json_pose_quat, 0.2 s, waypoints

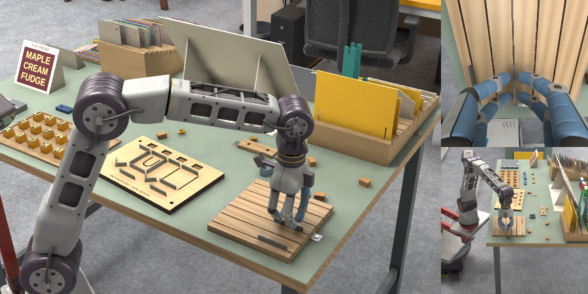R 788 -243 885, 0 0 -100, 90 44 0, 9, tips 18 -13 146, 18 13 147, -18 13 146, -18 -13 147. Base. Camera 124 -1143 1758, 41 75 -53, 87 -50 -3
{"arm": {"position": [0.788, -0.243, 0.885], "rotation": [0.003, -0.530, -0.848, 0.000], "gripper": 0.009, "thumb": [0.018, -0.013, 0.146], "index": [0.018, 0.013, 0.147], "middle": [-0.018, 0.013, 0.146], "ring": [-0.018, -0.013, 0.147]}, "base": [0.000, 0.000, 0.000]}

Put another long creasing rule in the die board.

{"arm": {"position": [0.788, -0.243, 0.876], "rotation": [0.003, -0.530, -0.848, -0.001], "thumb": [0.018, -0.012, 0.146], "index": [0.018, 0.012, 0.147], "middle": [-0.018, 0.012, 0.146]}}
